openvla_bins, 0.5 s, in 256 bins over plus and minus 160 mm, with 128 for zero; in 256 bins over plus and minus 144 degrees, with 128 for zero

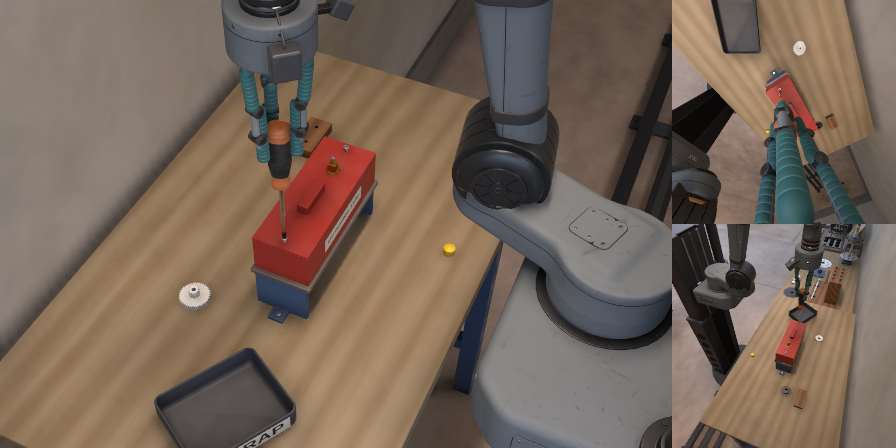R -70 -99 1093, 0 67 74, -97 -18 16, 31. Base. Camera 1059, 0 -67 -74

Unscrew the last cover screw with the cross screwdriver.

129 126 125 128 119 119 39 128 128 128
